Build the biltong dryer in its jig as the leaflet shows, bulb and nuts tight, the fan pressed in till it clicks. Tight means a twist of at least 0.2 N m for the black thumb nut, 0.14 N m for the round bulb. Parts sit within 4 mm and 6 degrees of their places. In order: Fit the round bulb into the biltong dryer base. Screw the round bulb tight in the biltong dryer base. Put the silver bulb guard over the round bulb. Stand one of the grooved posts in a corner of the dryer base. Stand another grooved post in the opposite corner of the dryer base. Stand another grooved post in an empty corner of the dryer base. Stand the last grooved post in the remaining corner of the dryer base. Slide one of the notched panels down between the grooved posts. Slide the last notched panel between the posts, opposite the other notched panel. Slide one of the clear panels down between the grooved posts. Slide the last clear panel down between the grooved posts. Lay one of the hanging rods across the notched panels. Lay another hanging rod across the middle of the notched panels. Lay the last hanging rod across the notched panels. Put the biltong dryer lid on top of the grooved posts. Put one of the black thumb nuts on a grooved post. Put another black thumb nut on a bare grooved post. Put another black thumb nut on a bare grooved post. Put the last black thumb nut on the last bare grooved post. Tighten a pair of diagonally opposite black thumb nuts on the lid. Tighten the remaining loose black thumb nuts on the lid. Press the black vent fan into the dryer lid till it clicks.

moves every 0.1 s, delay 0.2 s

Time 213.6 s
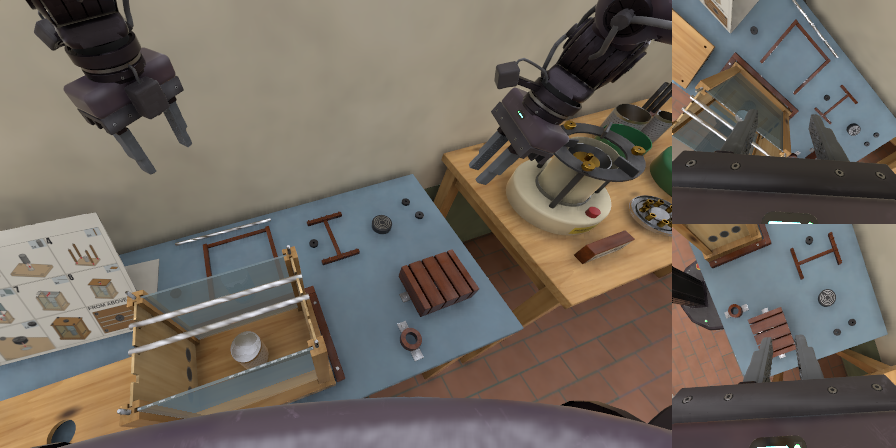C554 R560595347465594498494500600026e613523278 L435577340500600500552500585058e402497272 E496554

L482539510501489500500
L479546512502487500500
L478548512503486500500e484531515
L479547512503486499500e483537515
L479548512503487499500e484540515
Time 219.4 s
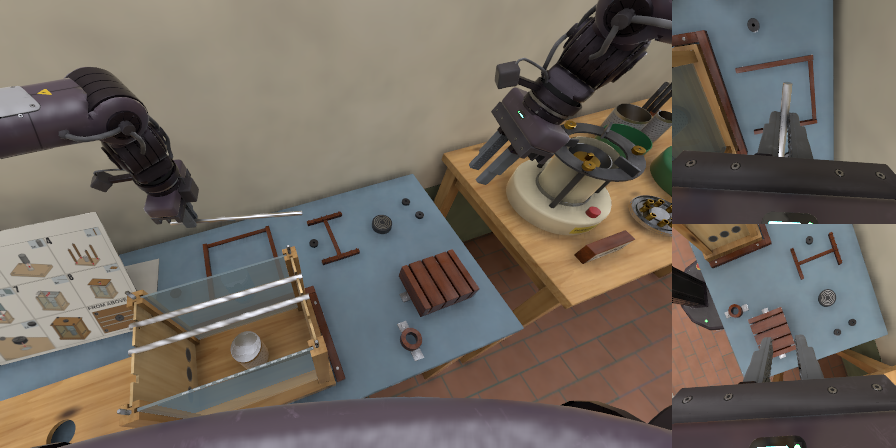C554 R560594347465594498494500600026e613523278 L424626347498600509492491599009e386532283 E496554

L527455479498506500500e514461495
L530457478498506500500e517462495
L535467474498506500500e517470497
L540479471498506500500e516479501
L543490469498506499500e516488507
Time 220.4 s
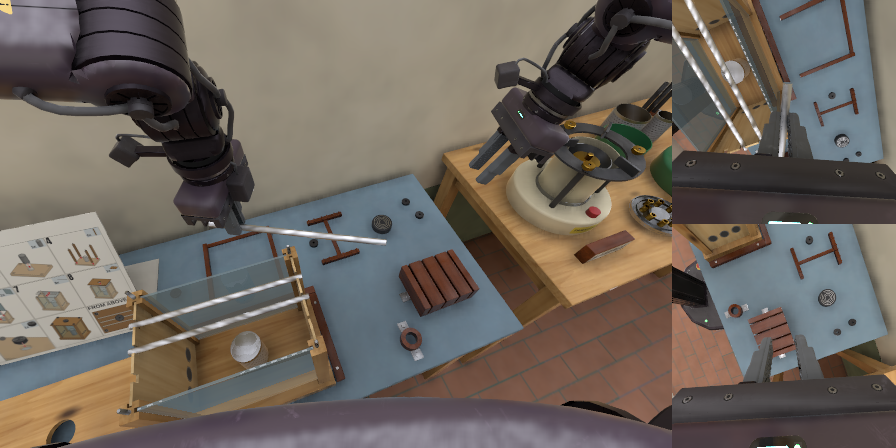C554 R560594347465594498494500600026e613523278 L464596317499600503515497599009e403505281 E496554

L545499467498506499500
L544499468499506499500
L539500471499505499500
L531500475498504499500
L517499485
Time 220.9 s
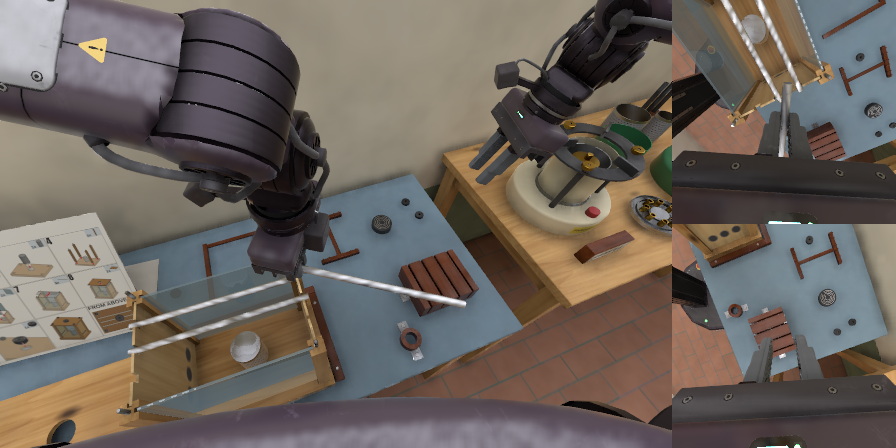C554 R560595347465594498494500600026e612523278 L489596299500600502526498596009e420502289 E496554

L504499495500501499500
hold
hold
hold
hold
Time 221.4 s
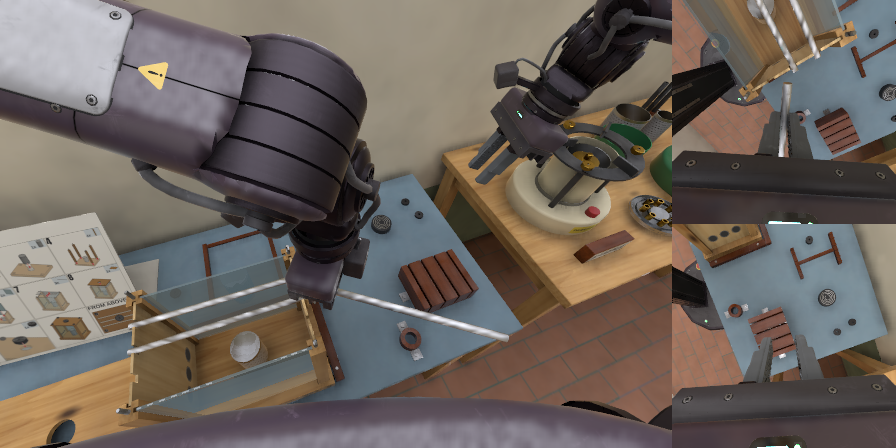C554 R560595347465594498494500600026e612523278 L495596295500600500529499596009e423502290 E496554

L500499498 B500501503
B500503512
B500505525
B500508539
B500512550
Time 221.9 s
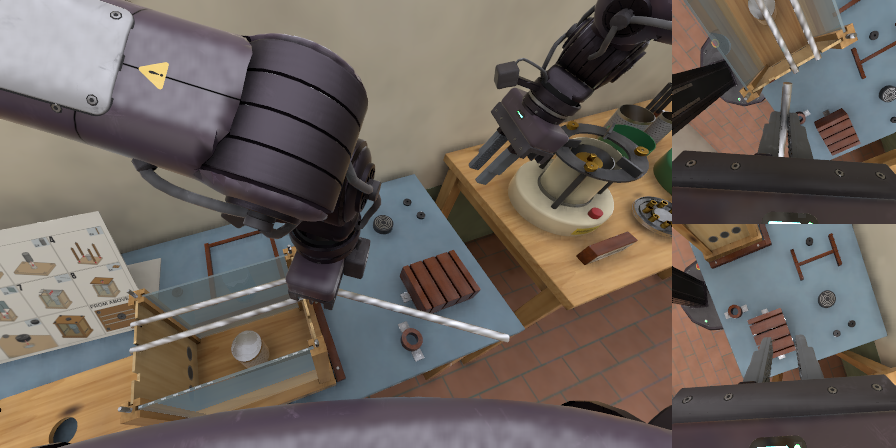C554 R560595347465594498494500600026e610523280 L495596294500600501529500596009e421502289 E496554

B500514559
B500515566
B499516572
B499517574
B499517574
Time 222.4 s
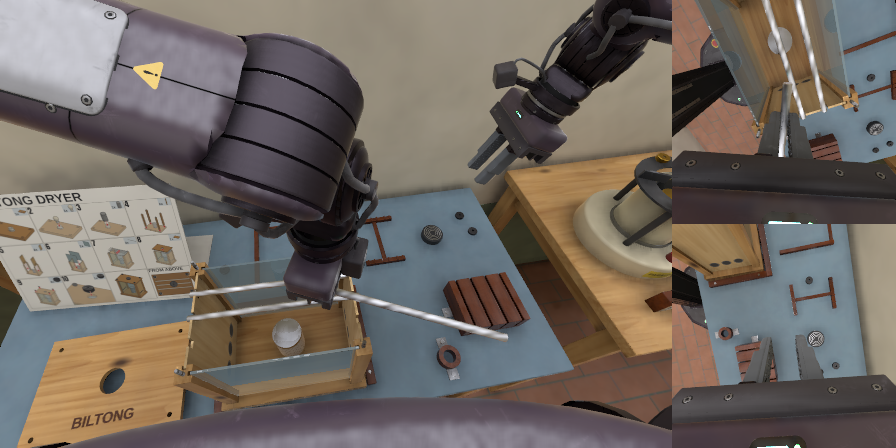C554 R560595347465594498494500600026e612523278 L495596294500600500529500596009e423502290 E496554

B500516571
B500515566
B500513559
B500511549
B500508538
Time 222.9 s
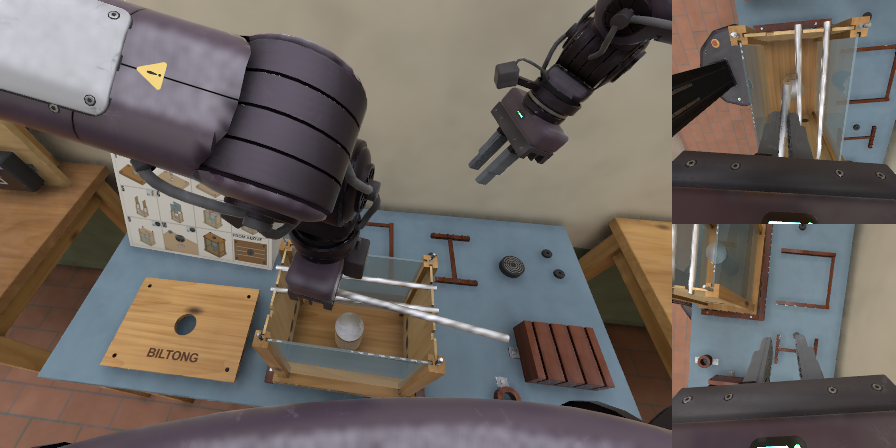C554 R560595347465594498494500600026e611523280 L495596294500600500529499596009e422502288 E496554

B500506526
B500503513
hold
hold
hold
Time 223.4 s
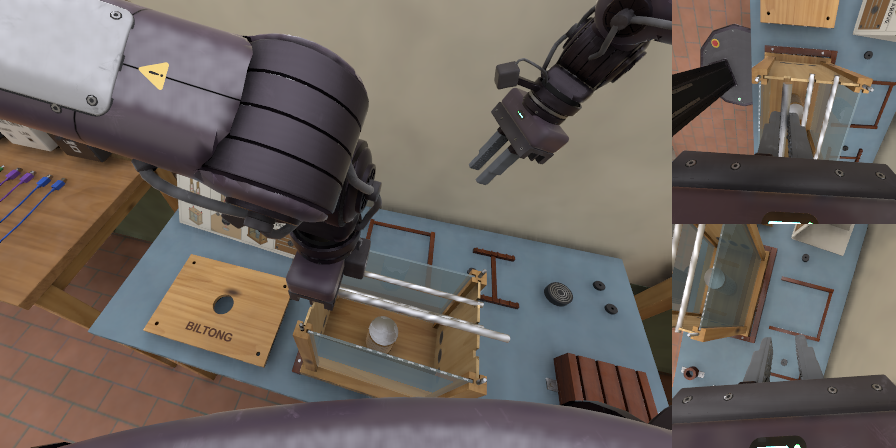C554 R561594347465594498494500600026e613523278 L495596294500600501529499596009e424502290 E496554

hold
hold
hold
hold
hold
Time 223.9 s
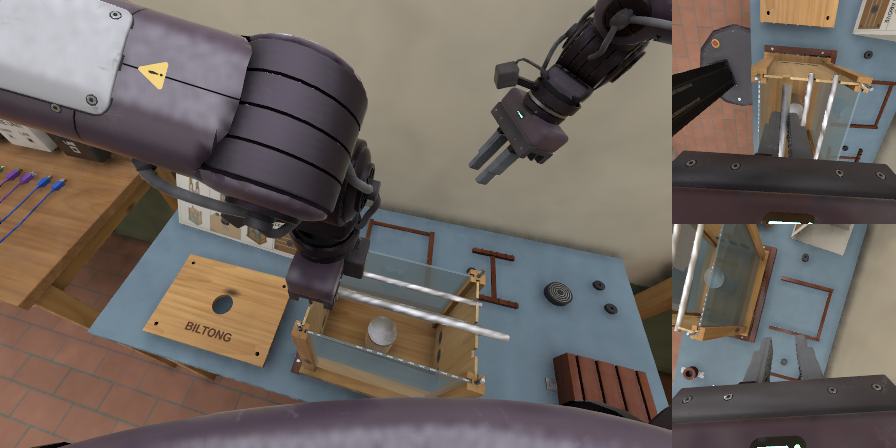C554 R560595347465594498494500600026e612523278 L495596295500600500529499596009e423502290 E496554

L500514499
L500528499
L500533500
L500531500
L500519499
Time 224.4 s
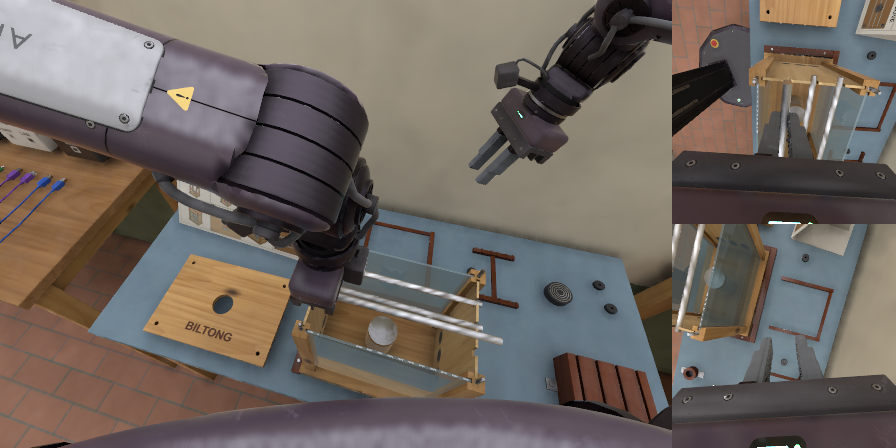C554 R560595347465594498494500600026e612523278 L495603295500600500529500596009e425505293 E496554

hold
hold
hold
hold
hold
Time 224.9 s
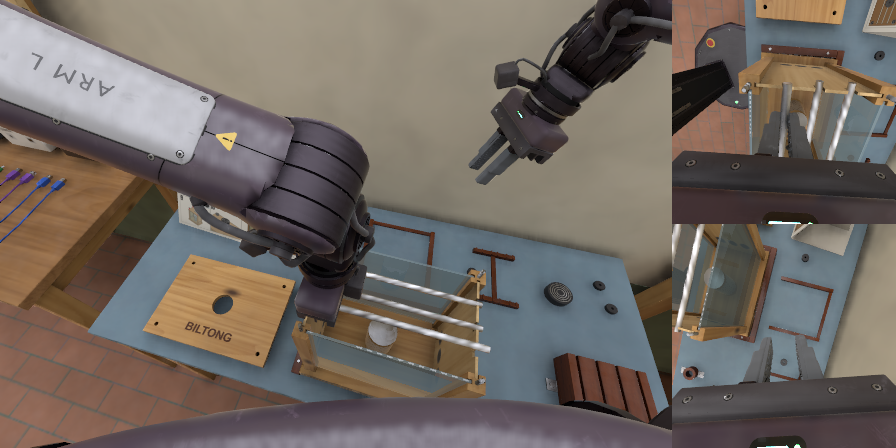C554 R560595347465594498494500600026e612523278 L496611295500600501529499596009e428509296 E496554

hold
L498500500
hold
hold
L499499498
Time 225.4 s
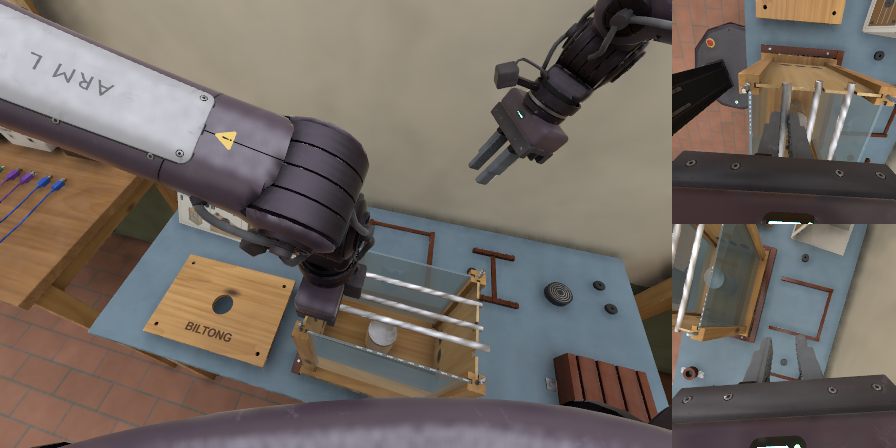C554 R560595347465594498494500600026e612523278 L495611295500600500529500596009e428509296 E496554

hold
L499500499
L500502498499500500500
L500504498
L500506498
L500506499500501499500
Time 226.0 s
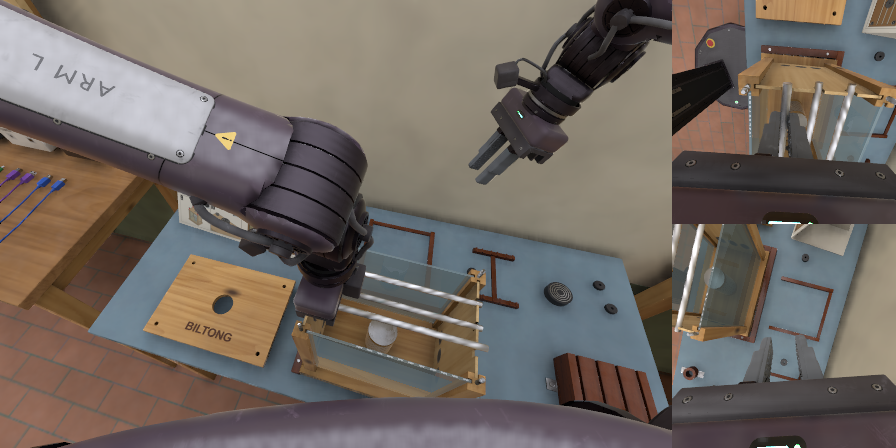C554 R560595347465594498494500600026e612523278 L495612295500600500529500596009e428510297 E496554

L499506499
L499507499
L499507498
L499506498
L499506499
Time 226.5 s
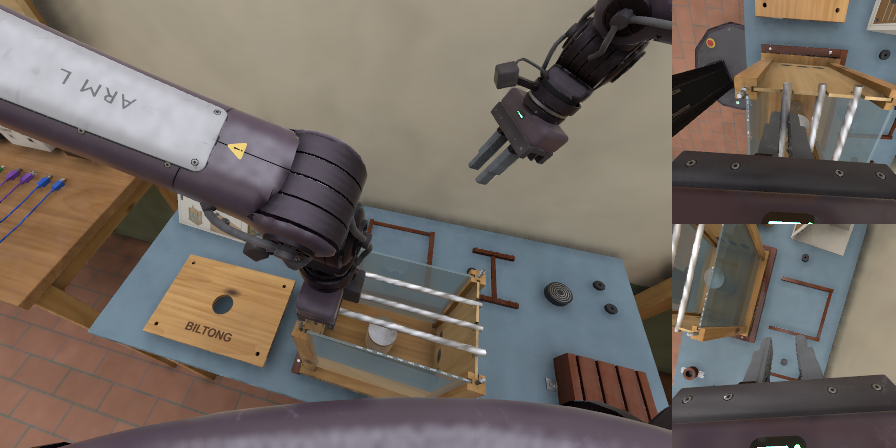C554 R560595347465594498494500600026e612523278 L495616295500600499530500595009e429511298 E496554

L499505499500500500517
hold
hold
hold
hold
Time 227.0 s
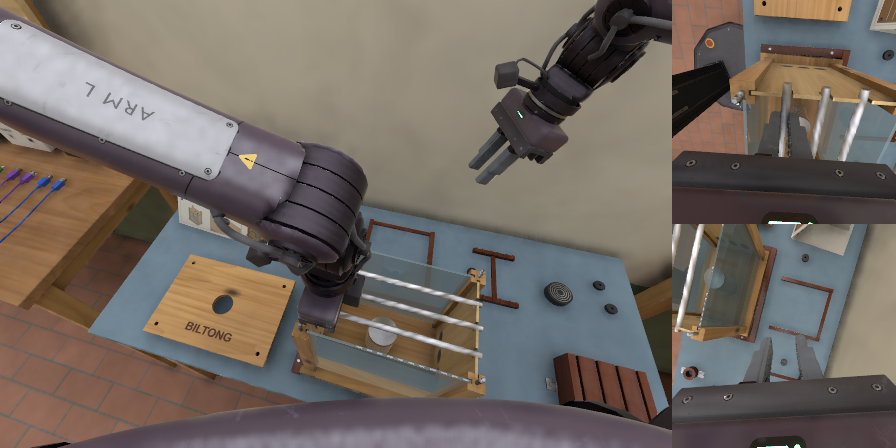C554 R560595347465594498494500600026e612523278 L495619295500600499530501595009e430513299 E496554

hold
hold
hold
hold
hold
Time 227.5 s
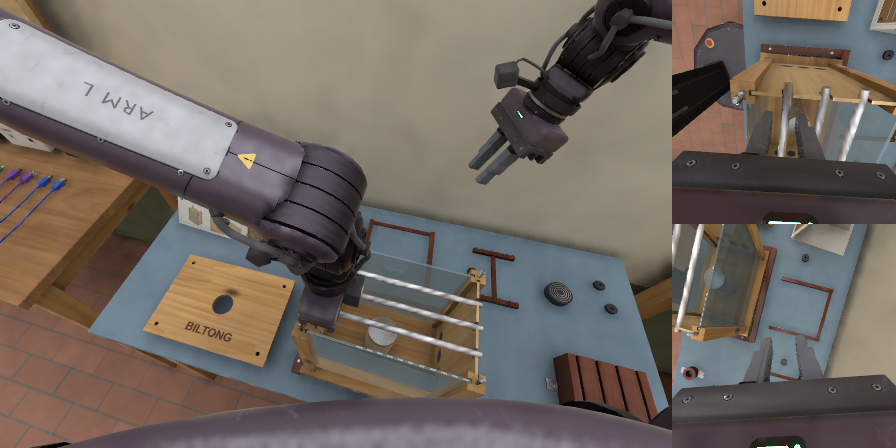C554 R560595347465594498494500600026e612523278 L495619295500600499530501595026e430513299 E496554

L499500498
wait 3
L499486499
L498472499
L495467499e488482486
L488470500
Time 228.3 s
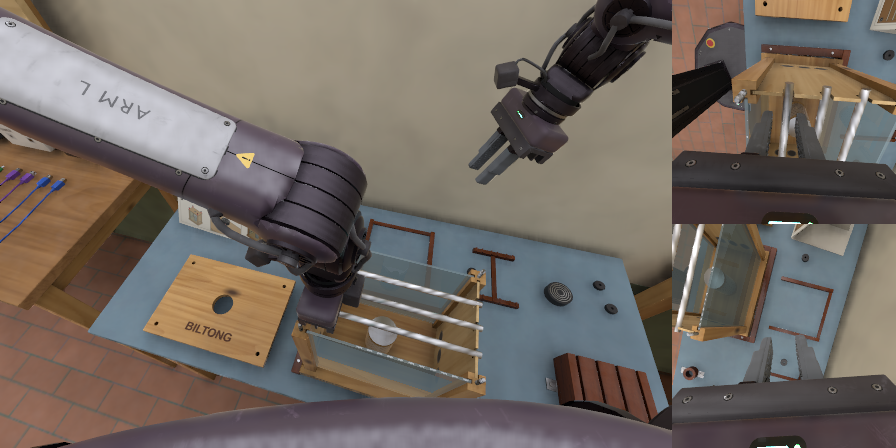C554 R560595347465594498494500600026e612523278 L495615295500600499530500595026e428510297 E496554

L472480502
L456490505500499500500
L447497506
L445500506500500500540
L447500506500500501540e457506473
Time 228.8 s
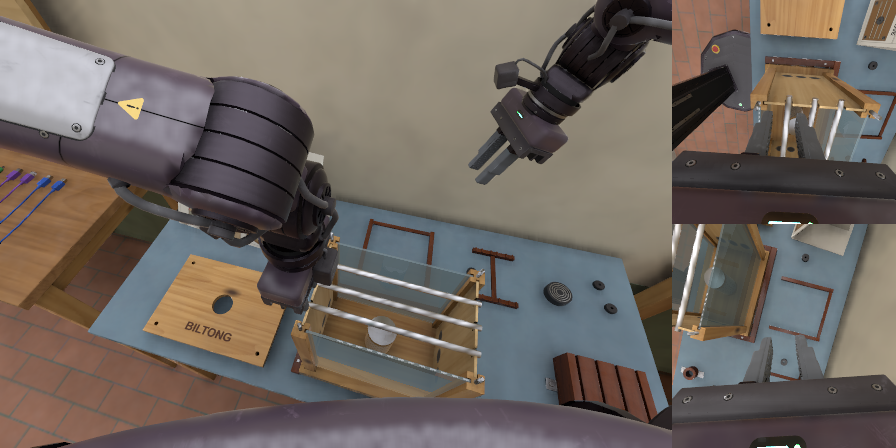C554 R560595347465594498494500600026e612523278 L481604297501600500529500596026e408507287 E496554

L449503506500500501540e462509472
L456518505500500501540e469516482
L462534504500499501540e478522493
L468543504500499501540e483523500
L472546504501500500539e484531502
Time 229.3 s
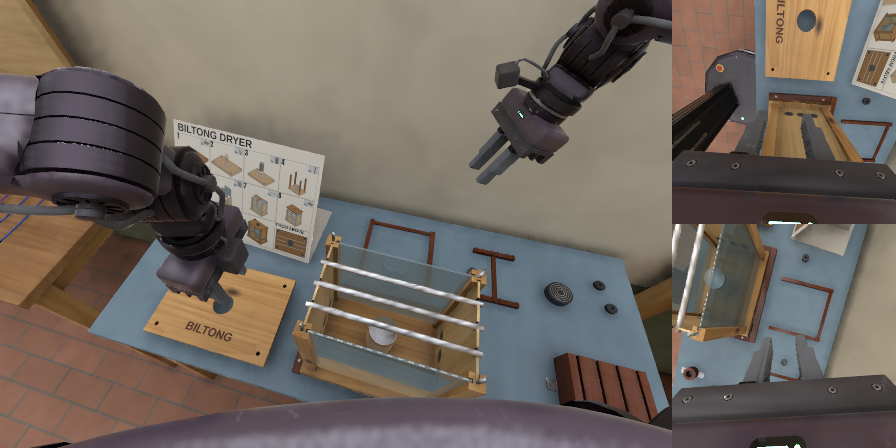C554 R560594347465594498494500600026e613524278 L457607301501600499529500596047e391512276 E496554

L474546503501500500500e482542502
R499499498 L474546502e481545498
L473546502e484543494
L473546502e485541490
L474546502e489537490
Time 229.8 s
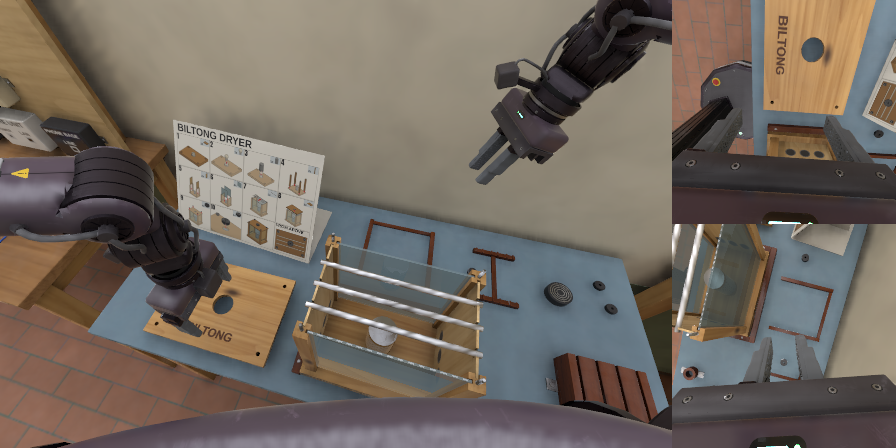C554 R560595347465594498494500600026e613524278 L440635303501600499528500596100e378536274 E496554

L475545503501499501500e493531493
L477540502
L481532502
L489518501
hold
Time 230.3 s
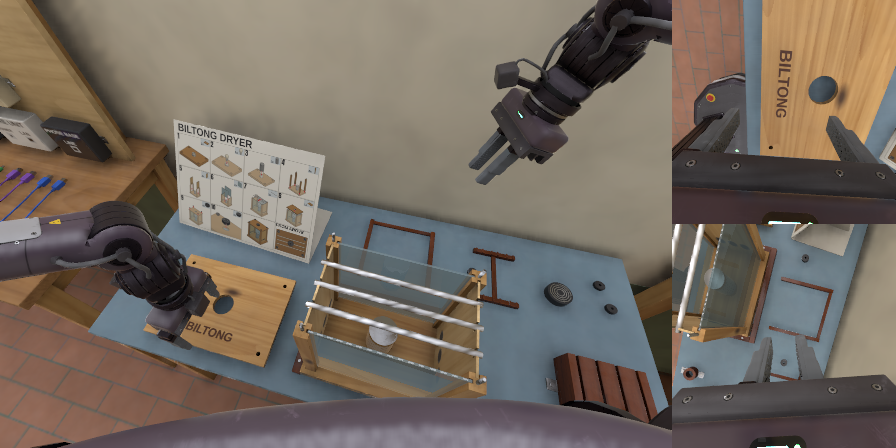C554 R560595347465594498494500600026e613524278 L426659305500600499528501596100e375550270 E496554

hold
L501499499
hold
hold
hold
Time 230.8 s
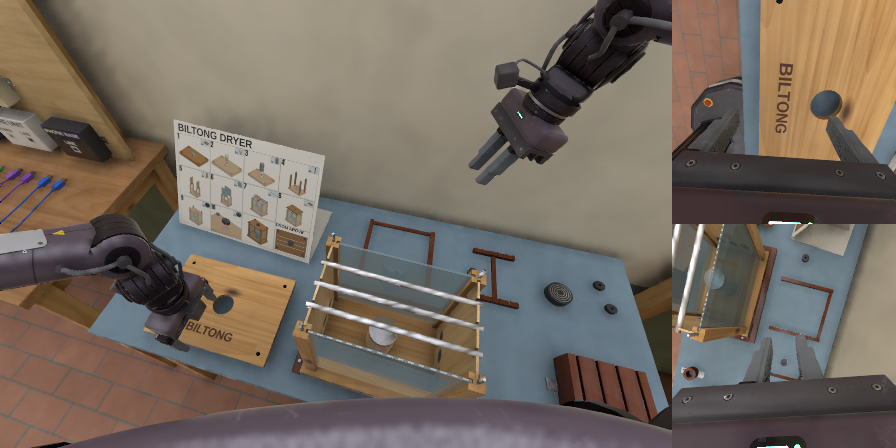C554 R560595347465594498494500600026e613524278 L425662305500600500528500596100e374551270 E496554

L501499499
hold
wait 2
L500512500
L501523500
L501525500
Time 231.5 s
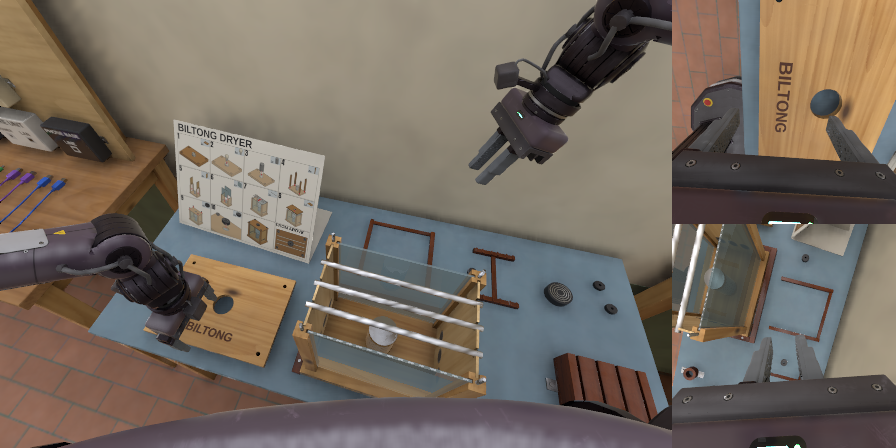C554 R560595347465594498494500600026e613524278 L425662305500600500528500596100e374551270 E496554

L500521500500500499500
L500519499
L500518499
L500517499
L500516499
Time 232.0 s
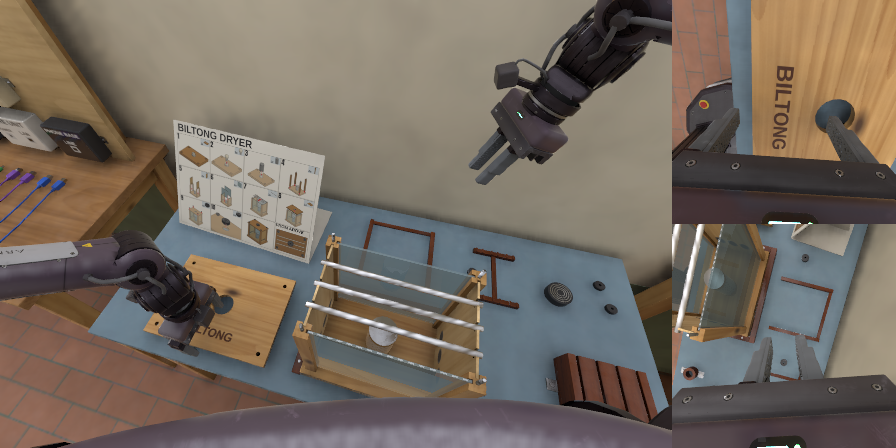C554 R560595347465594498494500600026e613524278 L425675306500600499528500596100e378557275 E496554

L500510499
hold
hold
L500499499500499500460
L500499499500499500460
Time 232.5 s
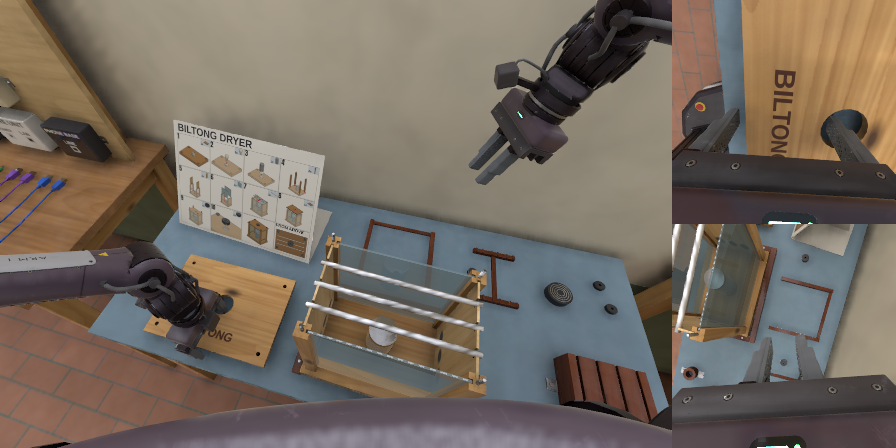C554 R560595347465594498494500600026e613524278 L425681306500600500528500596100e379560276 E496554

L500499499500500500460
hold
L499500499500500500460
L500500499500500500460
L500500499500500500490
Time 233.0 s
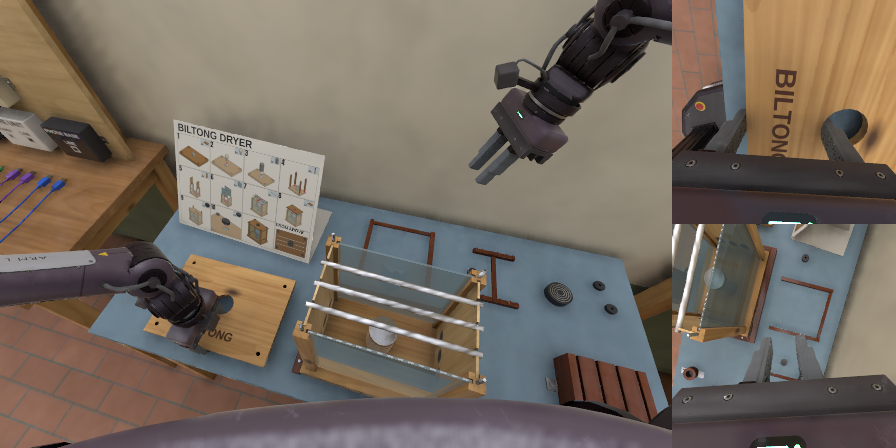C554 R560595347465594498494500600026e613524278 L425681306500600499527500596080e379560276 E496554

L500500499500500500490
L500500499500500500490
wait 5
L499488500
L500475500
L504464503e494481495
L507458504
L510451506
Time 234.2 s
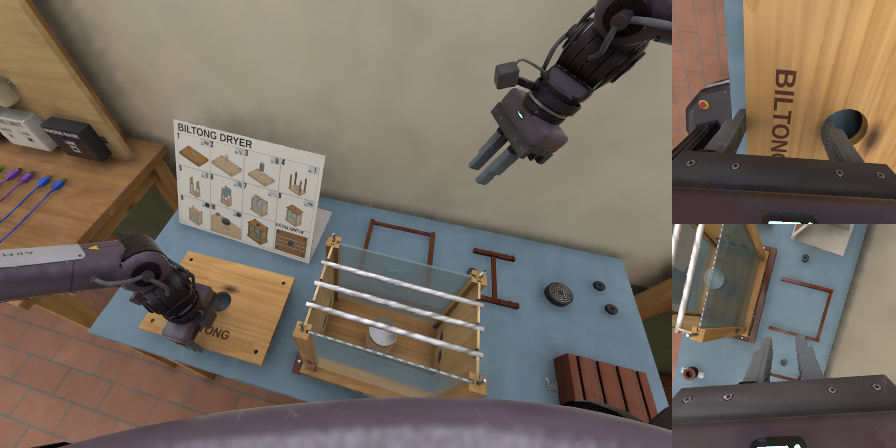C554 R560594347465594498494500600026e613523278 L426672306500600499527501596080e378555274 E496554

L512447507
L512446508
L512446508501501500500
L512445508
L513445508e505476504
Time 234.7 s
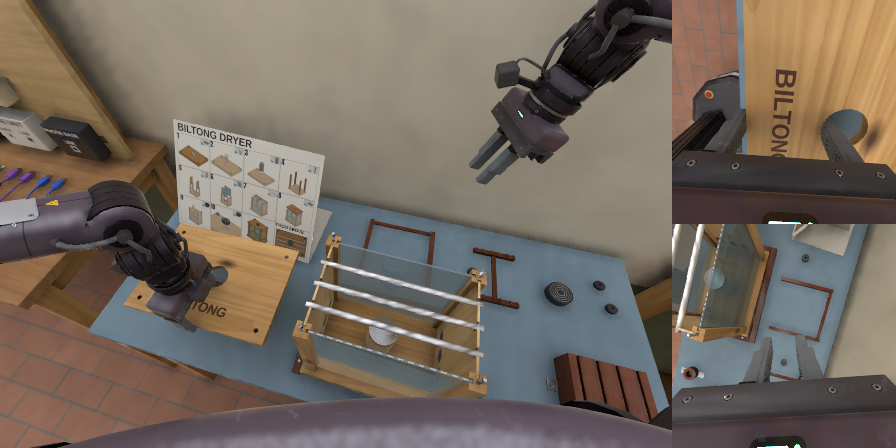C554 R560594347465594498494500600026e613523278 L432644310500600499527501596080e376544272 E496554

L513445507e509466505
L513445507e513458504
L514446507e516456502
L516447507e518457500
L525452503e522460503
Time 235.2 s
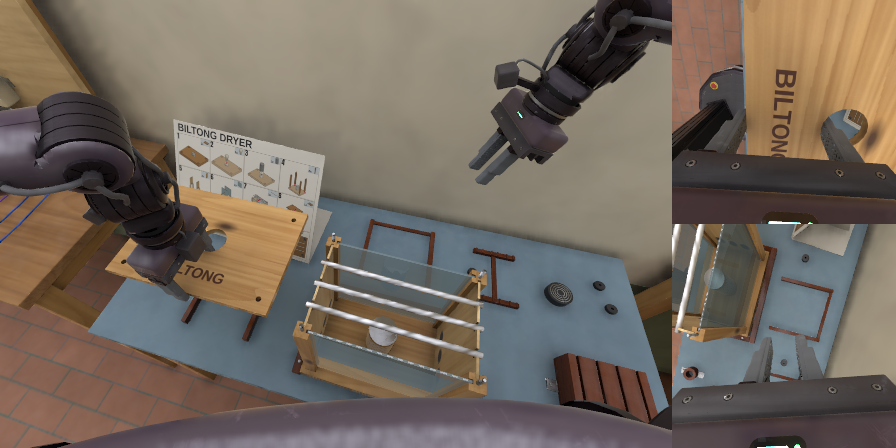C554 R560595347465594498494500600026e613523278 L438618313500600499528501596080e379531273 E496554

L535459499e528461506
L544473494e531470513
L550485490e532481519
L553493488500501499500e534488524
L554497487e536492525
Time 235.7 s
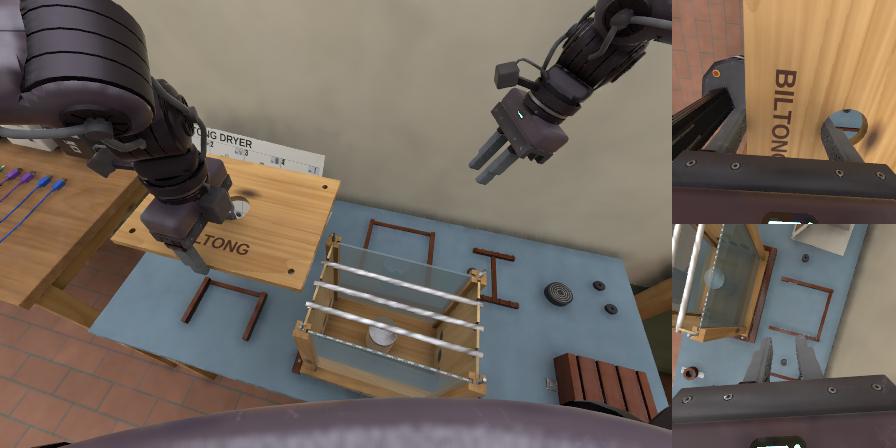C554 R560595347465594498494500600026e613523278 L456597313499600499527501596080e392509275 E496554

L554499487501501499500e539494524
L553499486e541495521
L553498485e543497519
L553499484e544499517
L550503480e544501514
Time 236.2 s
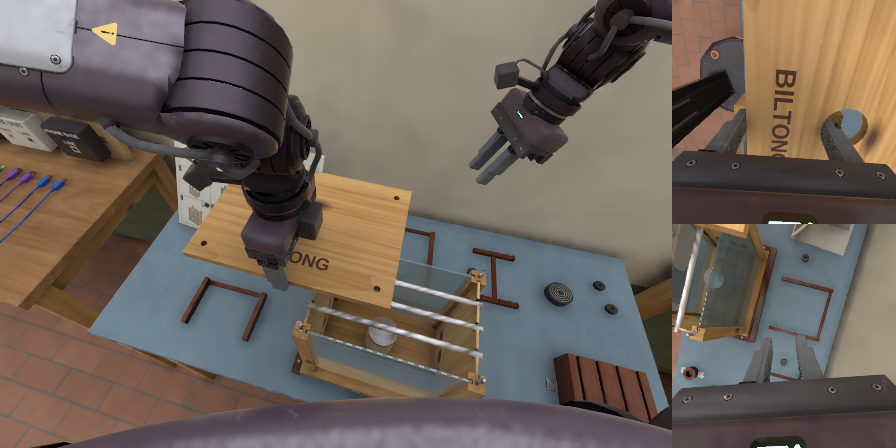C554 R560595347465594498494500600026e612523278 L488596305499600499528501596080e418504290 E496554

L546506476e543503511
L540511468e540506509
L533516463501501498500e536508508
L524517464
L517514470
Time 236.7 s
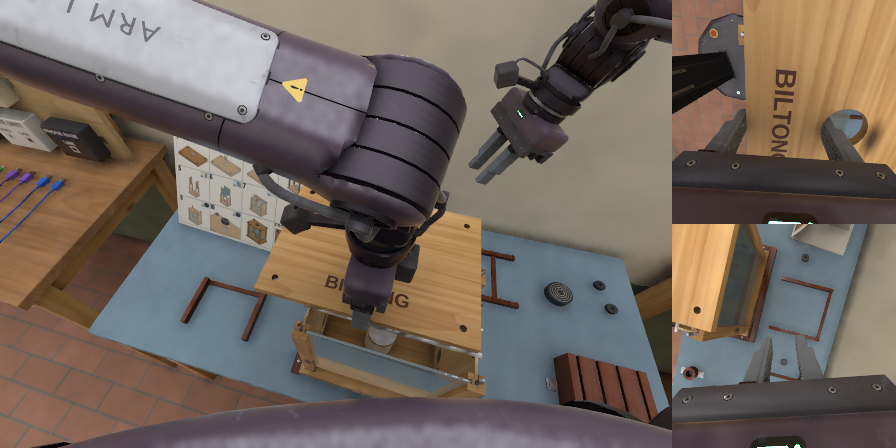C554 R560594347465594498494500600026e612523278 L510601292500600499528501596080e437505295 E496554

L508507483
L502501494
hold
hold
hold
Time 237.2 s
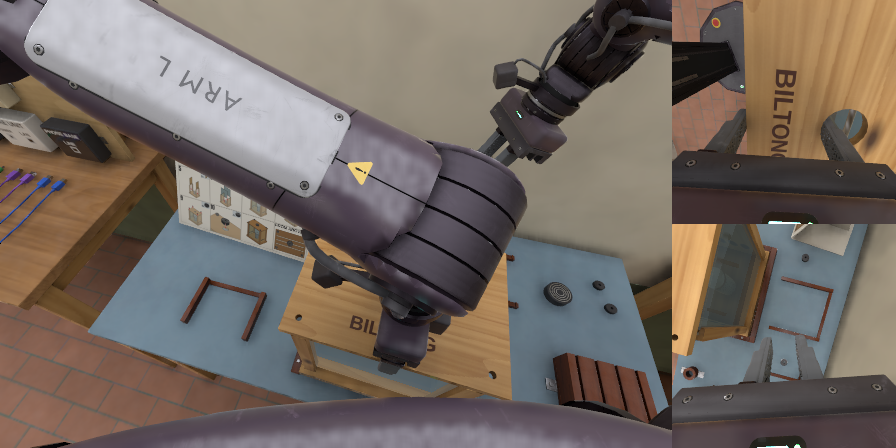C554 R560595347465594498494500600026e612523278 L517606282501600499529501596080e448508297 E496554

hold
L498498499
hold
hold
hold
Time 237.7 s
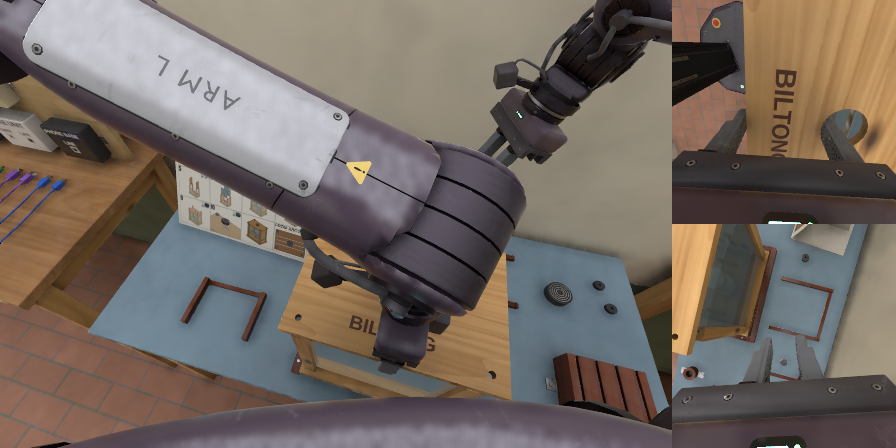C554 R560595347465594498494500600026e612523278 L516606282501600499529501596080e448508297 E496554

L498502498
L498505498502500500500
L499505498
L499503498
L499503499
L499504499
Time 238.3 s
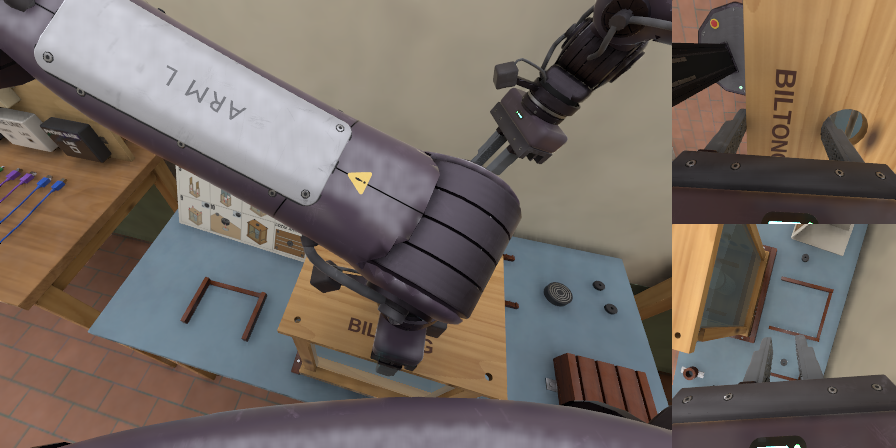C554 R560595347465594498494500600026e612523278 L516609282500600500529500596080e449509297 E496554

L499505499
L499504499
L499502499
hold
hold
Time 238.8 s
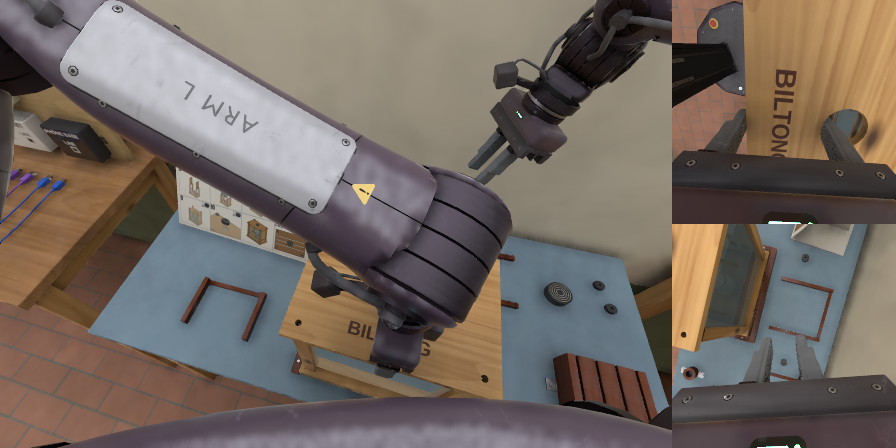C554 R560595347465594498494500600026e612523278 L516611282500600500529500596080e450511298 E496554

hold
L499503499
L499507499
L499509499
L499508499
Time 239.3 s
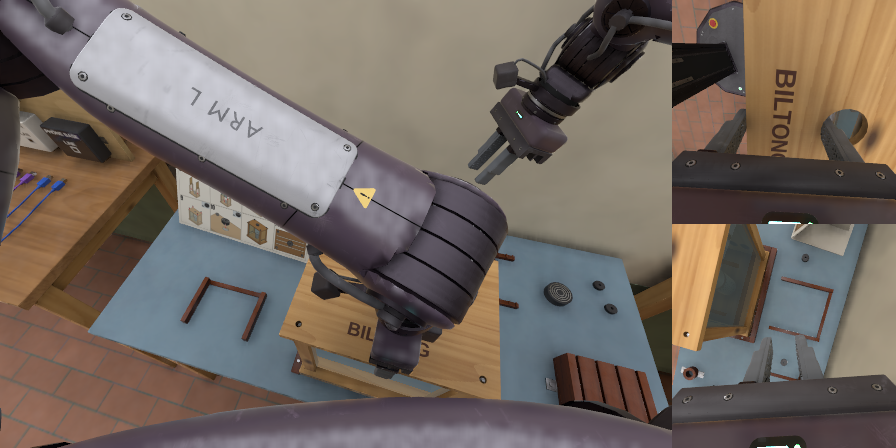C554 R560595347465594498494500600026e612523278 L516614282500600500529500596080e451512298 E496554

L499505499
hold
hold
L499500499500500500514
hold
hold
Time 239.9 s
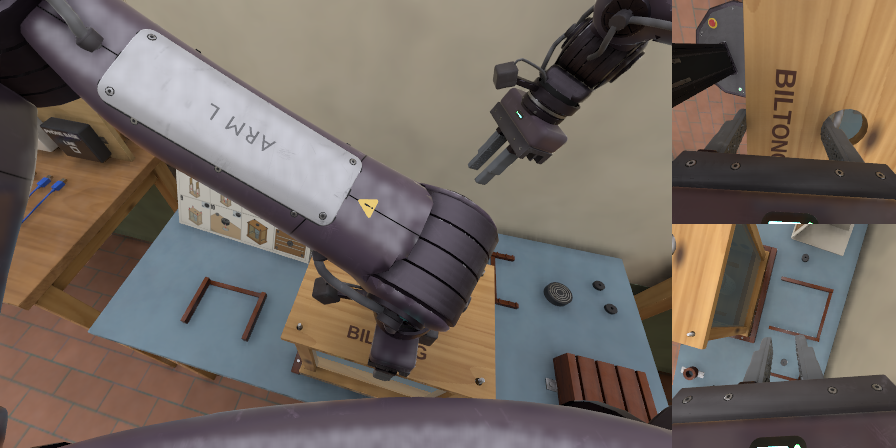C554 R560595347465594498494500600026e612523278 L516616282500600500529500596080e451513299 E496554

hold
hold
hold
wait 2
R504512498499504498500 L499487499
R510526498499509496500 L499474500
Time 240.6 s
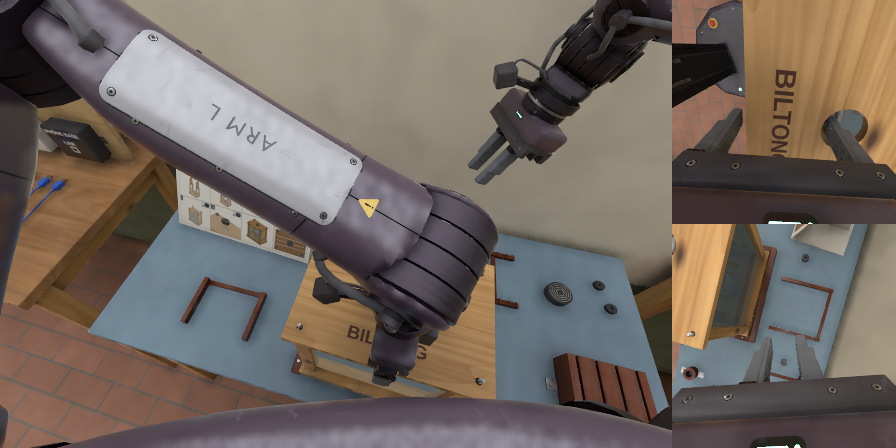C554 R560595347465594498494500600026e612523278 L516616282500600499529500596094e451513299 E496554

R514536497498513495500 L496468501
R517541497498515494522 L491469502
R518544497498515494500e505520502 L477477508
R517544498498515494500e504521503 L463486515
R517544498498516493500e503522504 L455492520
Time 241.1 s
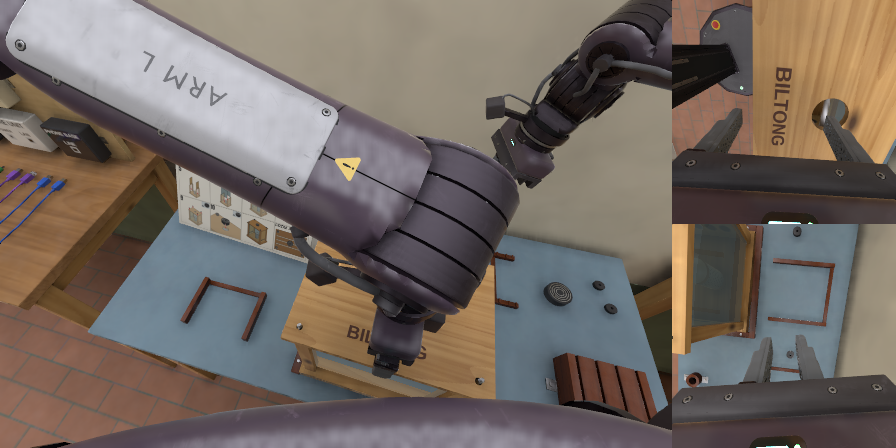C554 R567612346473596501515503599026e615532278 L513603283501600500529500596094e441506296 E496554

R517544498498516493500 L452495521
R518544496498516493500 L452496521
R519544496498515493500e498520507 L453495520e455500484
R519544496498515494500e497520508 L453495520e458501481
R519544496498516494500 L453495521e460503480
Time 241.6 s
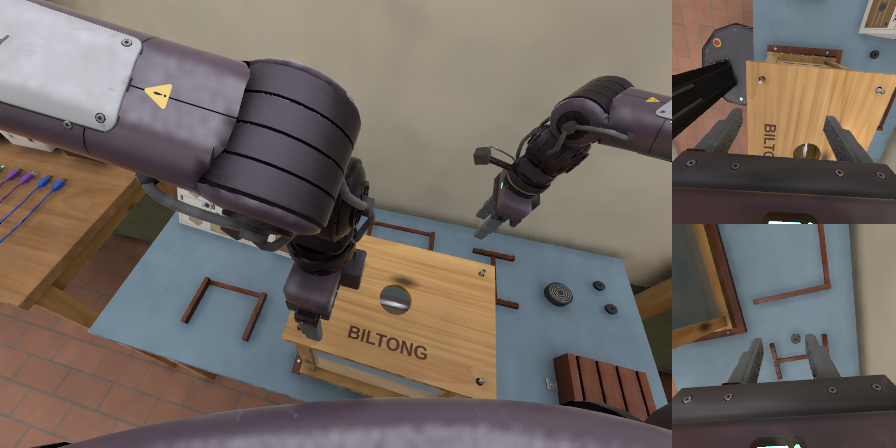C554 R578637345486599502544504590048e616542280 L489599295501600499529500596094e415506290 E496554

R518543497499516493500 L452495521e463505479
R517543497499515493500 L452496521e468504478
R514543497499512495500 L452496521e475498475
R510540498499508497500 L452495521e478497475
R505535498500504498500 L453494521e480503480
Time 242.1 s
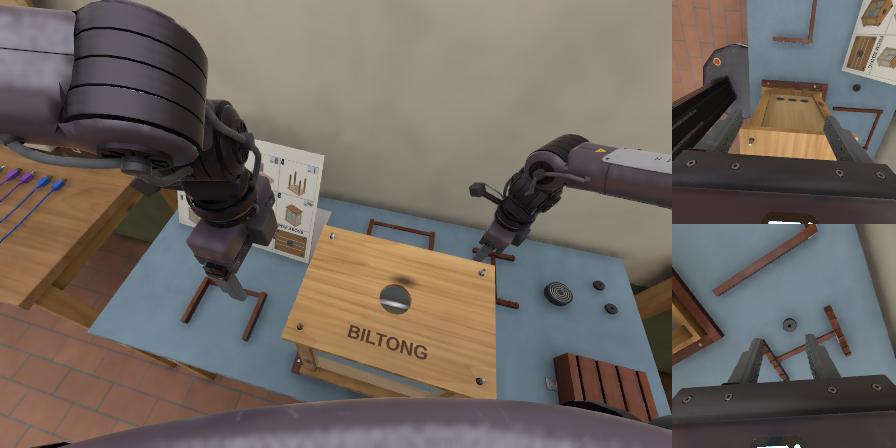C554 R587660344497600501566502575048e613549285 L466597306501600499529500596094e398508280 E496554

R500529498 L454495520e483507485
R499516499 L459496517e487506488
L467497514e491504492
L481498507e497501497
hold
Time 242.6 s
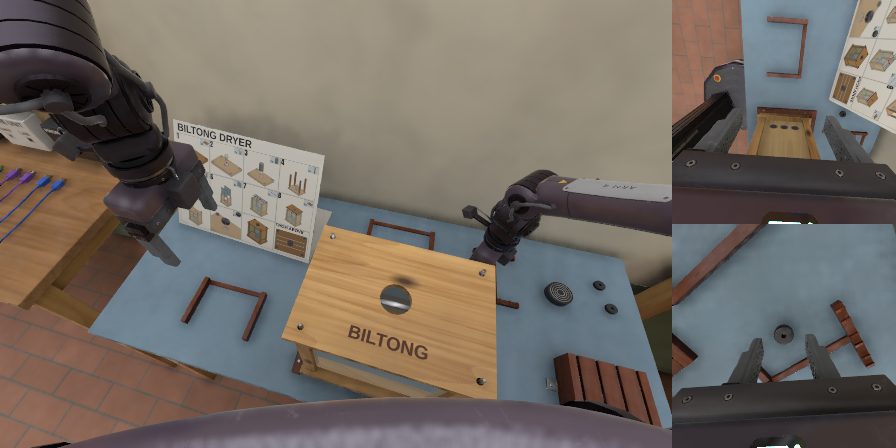C554 R590677343500600500572500569048e608557291 L440594319501600499529501596094e386510268 E496554

hold
hold
hold
hold
hold
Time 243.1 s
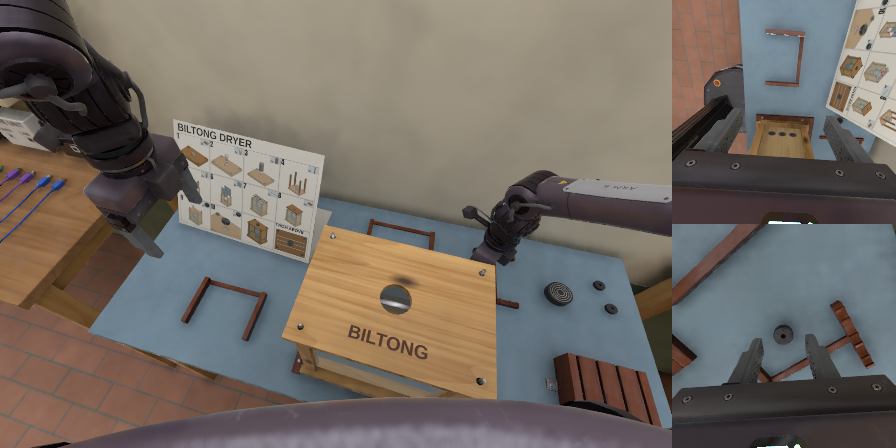C554 R590677344500600500572500570048e608557291 L437594320500600499529500596094e386510268 E496554

R499499500
hold
R500499499
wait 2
R499506498
R499513498
